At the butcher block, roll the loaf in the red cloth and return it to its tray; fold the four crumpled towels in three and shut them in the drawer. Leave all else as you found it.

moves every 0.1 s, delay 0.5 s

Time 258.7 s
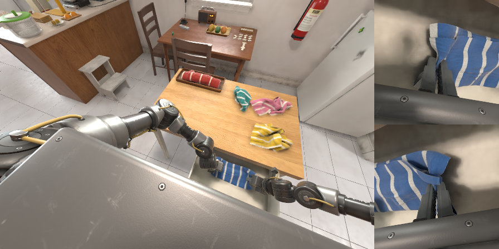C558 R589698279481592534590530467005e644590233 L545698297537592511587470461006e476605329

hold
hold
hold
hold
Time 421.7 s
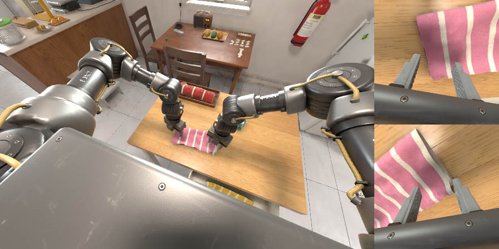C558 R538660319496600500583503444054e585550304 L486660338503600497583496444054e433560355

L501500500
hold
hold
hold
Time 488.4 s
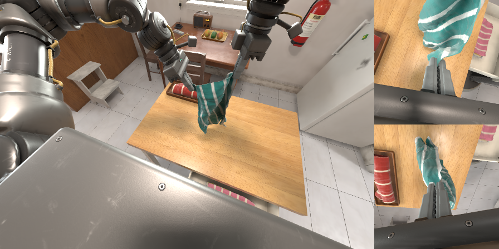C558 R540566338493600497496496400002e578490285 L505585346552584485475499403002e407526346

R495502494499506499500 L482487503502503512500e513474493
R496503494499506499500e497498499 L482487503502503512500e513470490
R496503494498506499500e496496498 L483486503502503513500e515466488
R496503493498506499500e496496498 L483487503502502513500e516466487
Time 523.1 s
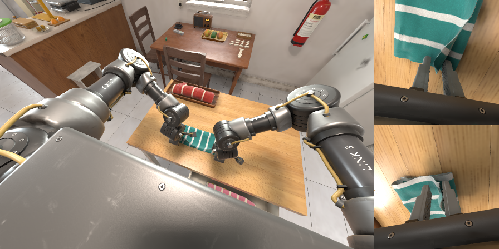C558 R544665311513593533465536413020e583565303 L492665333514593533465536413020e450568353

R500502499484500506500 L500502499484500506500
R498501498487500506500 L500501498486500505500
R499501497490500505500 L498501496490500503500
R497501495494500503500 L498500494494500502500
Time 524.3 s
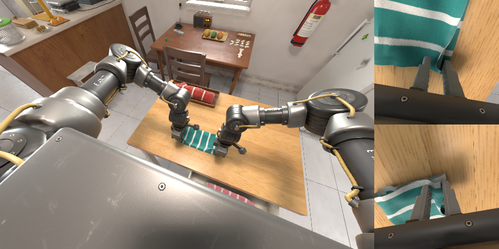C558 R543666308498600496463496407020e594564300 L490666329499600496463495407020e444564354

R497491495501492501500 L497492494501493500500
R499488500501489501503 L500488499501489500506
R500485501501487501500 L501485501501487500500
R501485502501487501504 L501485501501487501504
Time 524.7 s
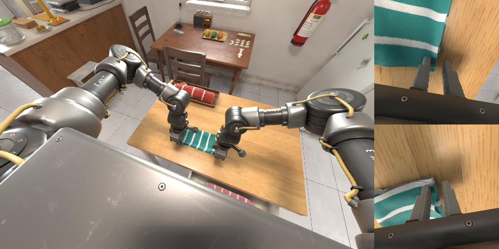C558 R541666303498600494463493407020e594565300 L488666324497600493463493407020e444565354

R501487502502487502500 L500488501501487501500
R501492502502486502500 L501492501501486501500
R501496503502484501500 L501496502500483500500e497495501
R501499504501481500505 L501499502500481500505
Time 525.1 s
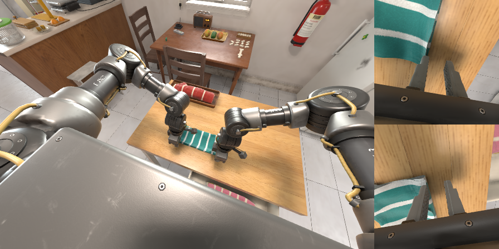C558 R540663301497600494471494405027e594563300 L487663322498600494470494405026e444564354

R501500504501480500500 L501500503500480500500
R502500505501481500500 L502500503500481500500
R503500505502481500500e499493501 L502500504500481500500
R503500506502481500505e499494501 L503500505500481500505
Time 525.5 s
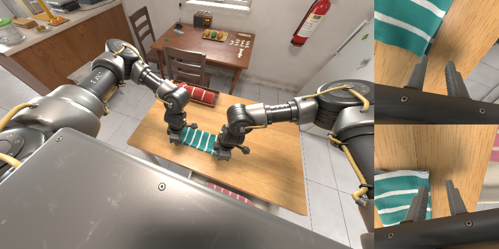C558 R541658302496600496488496401031e596558300 L487658322498600495488495401030e444561355

R502500507502480500500e499494501 L504500506501480500500
R502501508501480500503e498496501 L504501507501481500503
R503501509501481500500e499493501 L504501508500481500500
R503501509501481501500 L504501509500480499500
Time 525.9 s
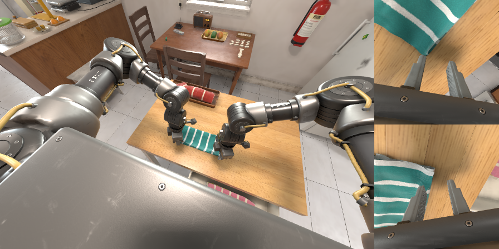C558 R541658303497600497513497401036e595556301 L488657323499600495514495401035e443560355

R503501510502481501500 L504501510500480499500
R503501511502481501505 L505501510501481500505
R504502511502480500500 L506501511500481500500
R504502512501480500500 L506502511500481500500
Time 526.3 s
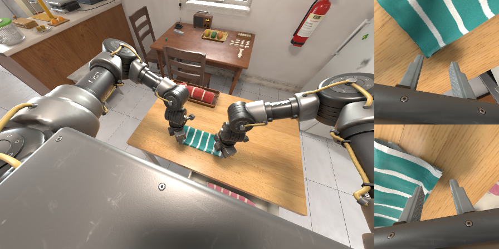C558 R542658306498600498539499408044e594555301 L489658325501600495538495408043e442561355

R504502513501480500500 L506502512500480500500
R503502513502481500505 L505503512500480500505
R504502514502481500500 L506503513501480500500
R505503514502481501503 L507503514501481500503
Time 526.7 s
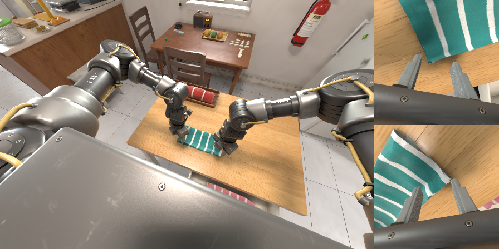C558 R543658310497600499561502420049e594553301 L491658329502600496561495421048e440561355

R505503515502480501500e503504499 L508503514501481500500
R504503512501484500500e504506498 L506503512500484500500e502500500
R502502507
hold
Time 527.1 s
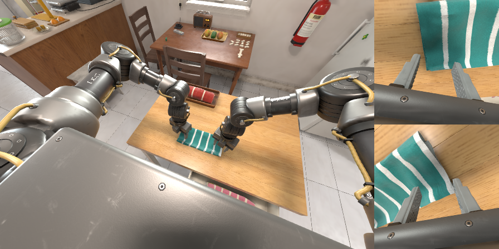C558 R545659315497600500579503439054e593552301 L493659333503600496579495439053e440563354

hold
hold
R500505499 L500505500
R499511499 L500511500
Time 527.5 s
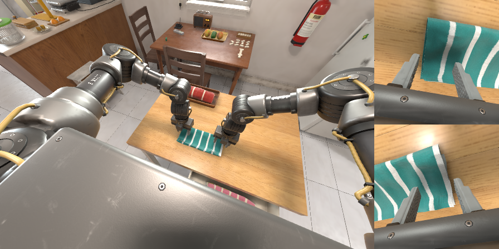C558 R546660320496600501592504462057e594553301 L496660339504600498593495462056e440563354

R499515499500499500500 L500515499
R499514499 L500514499
R499512498 L501512500
R499510499 L501510500500499500500
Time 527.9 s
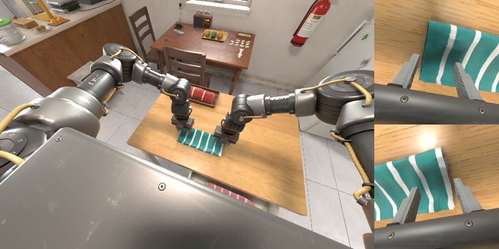C558 R547661321496600501593504463057e594553301 L496661339504600498593495463056e441564354

R500508499 L501508499
R500507499 L500506499
R500505500 L500505500
L500503500
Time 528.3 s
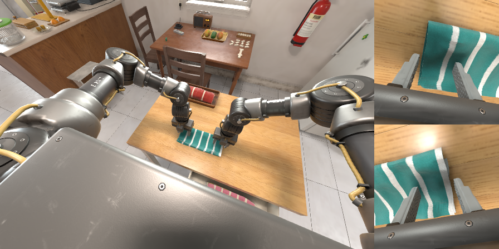C558 R546666320496600501593504463057e593558301 L496666339504600498593495463056e441568353

R500502500
R500502500500500501492 L500502500500500500492
R499502500 L501502499500500499500
R498502501501500502484 L503501499499500498485
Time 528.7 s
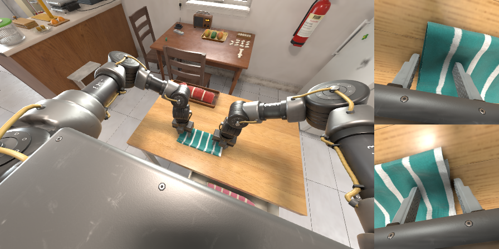C558 R546669320496600501593504463057e592560301 L496669339504600498593496464056e441570353

R496502501 L504501498499500498500
R497502502501500503490 L503501499499500498490
R496502502501500503500 L504501499499500497490
R496502502501500503490 L502501499499500497493
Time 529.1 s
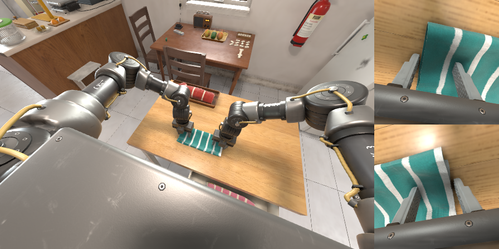C558 R546669320496600502593504463057e593560301 L496669339504600498593496464049e442570353

R496502502 L503502499499500498500
R497502501501500502493 L504502499498500498490
R496502502501500503500 L505502498498500497490
R497502501501500503493 L505502499499500497490
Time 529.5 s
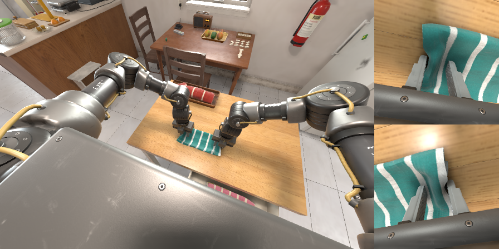C558 R545669320494600502593506464032e593561301 L497669339506600498593493464031e441570353

R497503501501500503500 L504502499499500497494
R497503500501500503500 L504502499499500497494
R497503501 L502502499
R496504501501500502500 L502503499499500498500
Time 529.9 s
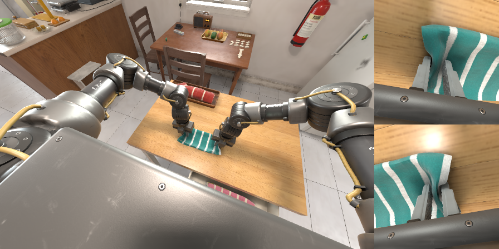C558 R544669321491600504593509464016e595561301 L498669338509600496593491464021e440571353

L502503499
L501503499499500499500
hold
L500503500
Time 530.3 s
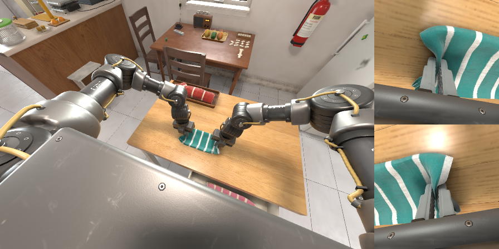C557 R543669322488599505592513464009e596562300 L499669338513599495592486464006e438571353

hold
hold
hold
R499501500500500501500 L500500500499500499500
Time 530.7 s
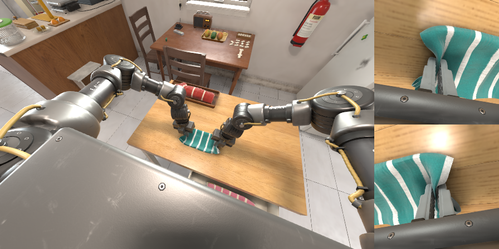C557 R542669322486599506592515464009e597562300 L500669338515599495592484464006e437572353

R499498500500500502500 L500498500
R500495500500500502495 L501495500499500498490
R501492500501500502500 L501492500
R501490499501500502500 L501490500499501498500
R501490499501501502500 L500489500
R501489500501501502500 L500489501499500498500
R501489500501500502500 L500489501499500498500
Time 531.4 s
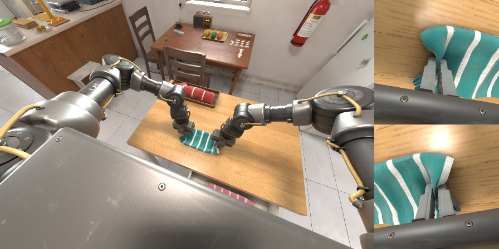C558 R542669321485599506592516464008e598562299 L500669337516599494592483464006e436572353

R501488500501500503500 L501488501499500497500
R500488500501500503500e507489498 L501487501499500497500
R501486501501500503500e506490498 L501486501499500497500
R501485502501500503500e508489497 L501485502499500497500
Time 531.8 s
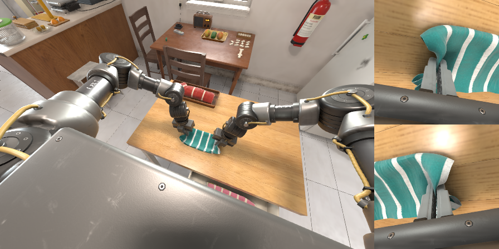C558 R542666321483598507591519464004e600560298 L500665337518598493591481464005e434570353

R501484503501500503500 L501484503499500497500e494488501
R501484503501500503500 L502484504498500497500
R502482504501500503500 L502482504498500497500
R502482504501500503500 L502482504499500497500
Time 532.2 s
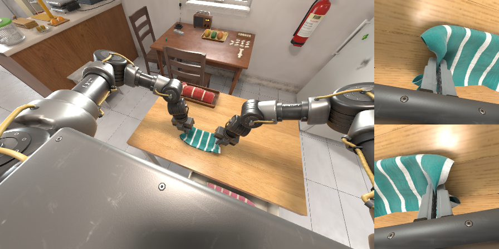C558 R543661321479597509590522464004e604557297 L500661338521597492591477464005e431567353

R502480506501500503500 L502480504499500497500
R502481505501500503500 L501481505499500497500
R501487503 L501487504
R500495501
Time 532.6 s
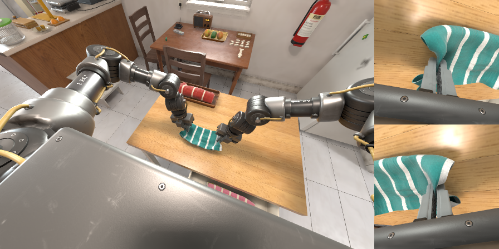C558 R543655322476597510590526464004e607553295 L501655339524596490590474464005e428563353

hold
hold
hold
B496500500
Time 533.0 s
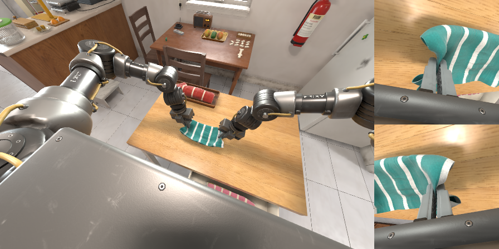C558 R544647324472595511588530464004e611548293 L501647341528595488588469465005e424559354

L500500499 B485500500
B470500500
B456500500
B447500500
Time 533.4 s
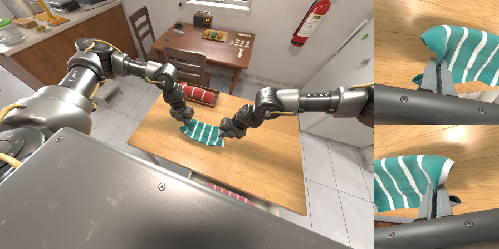C558 R544646325472595511588530465004e611547293 L501646341529595488588469465005e424559353

B442500500
B441500500
B447500500
B457500500
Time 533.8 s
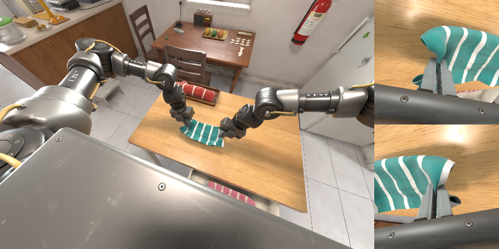C558 R544647324472595511588530464004e610547291 L501647340528595488588469465005e424559351

R501501502500500501500 B472500500
hold
hold
hold
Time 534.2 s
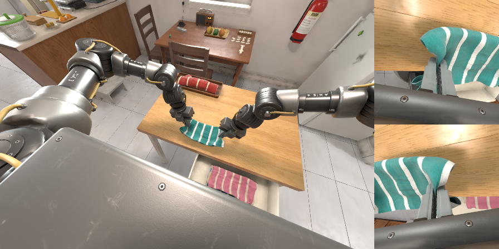C557 R544646325472595512588530465004e611548295 L502646342529595489588469465005e425559355

hold
hold
hold
hold
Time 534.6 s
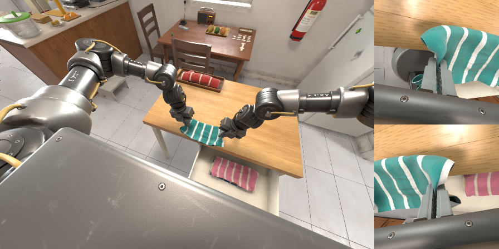C557 R544646325472595512588531465004e612548295 L502646342529595489588469465005e425559355

hold
hold
hold
hold
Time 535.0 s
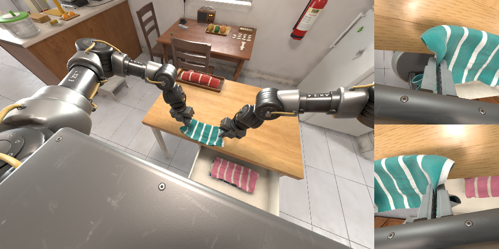C558 R544647324471595511588531465004e611548292 L501646341529595488588469465005e424559353

R511499489501500500500 L511499489
R522500480 L522500481501500499500
R530500475501500500500 L530500475502500499500
R531500474501500500500 L531500474
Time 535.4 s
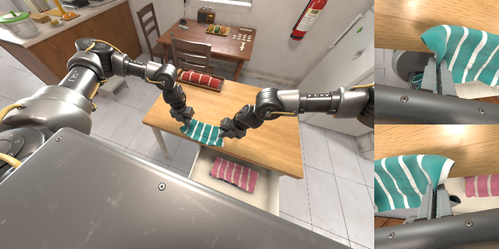C558 R544647324471595512588531465004e611548293 L501646341529595488588469465005e424559353

R528500474 L529500474501500499500
R526500474501501499500e526498477 L526500475501500499500
R524500475502501499500e524498478 L524500476502500499500
R525500475e524497476 L525500475
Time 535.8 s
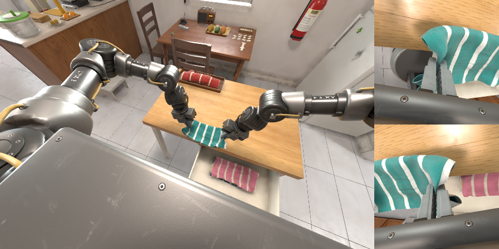C558 R550646320472595512588531465004e619548288 L507646337529595489588469465005e432560354

R525501474 L525501475502500499500
R524501475501500500500 L525501475
R523502475502500499500 L523502475502499499500
R521503474503500498500e525514466 L522503474503499499500e537504493
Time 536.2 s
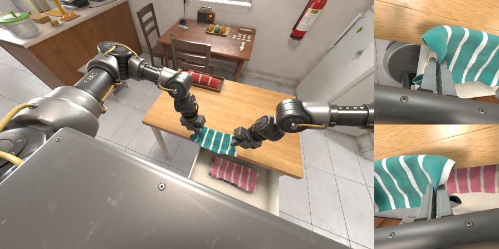C558 R558647312472595514588531465004e626547282 L516646328530595491588469464005e440562355

R521505471503501498500 L521505472503499498500e539503490
R522508470503501499500 L522507470503500498500e539506488
R523510470503501499500 L522510470503500498500e537511486
R521512471504500499500 L521512471504500498500e538514483
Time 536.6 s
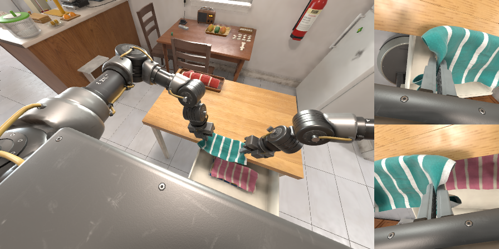C558 R568647302473595516588531465004e635547272 L525647319531595493588469464005e453564354

R518514474504500499500e517520457 L518513475504499498500e533515483
R516514478504501499500e514523456 L516514477503499499500
R514515483503501499500e510520463 L513515483503499499500
R511515488503501499500e506516472 L510515488503500499500
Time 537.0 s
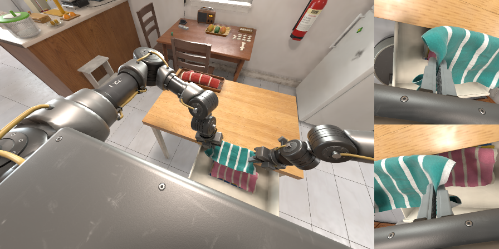C558 R576649291475595520589530466004e645552259 L534649308532595497588469463005e468565350

R507516494503500499500 L507516494503500498500
R505518498503500499500 L505518497502500498500
R504520499502500499500 L504521500502499499500
R504522500502501499500 L504522500502499499500
